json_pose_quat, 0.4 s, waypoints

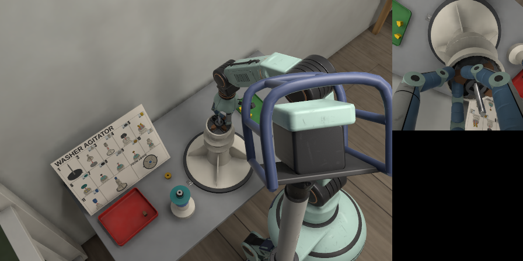R 390 -22 304, 1 0 -100, 7 100 0, 12, tips 0 -13 146, 12 7 146, -13 7 146. Base. Camera -125 540 1463, 41 -33 -85, -69 -73 -5
{"arm": {"position": [0.390, -0.022, 0.304], "rotation": [0.004, 0.035, 0.999, 0.000], "gripper": 0.012, "thumb": [0.000, -0.013, 0.146], "index": [0.012, 0.007, 0.146], "middle": [-0.013, 0.007, 0.146]}, "base": [0.000, 0.000, 0.000]}

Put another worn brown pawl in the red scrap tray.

{"arm": {"position": [0.390, -0.022, 0.315], "gripper": 0.001, "thumb": [0.000, -0.005, 0.142], "index": [-0.001, 0.000, 0.139], "middle": [-0.001, 0.002, 0.140]}, "base": [-0.001, 0.000, 0.000]}
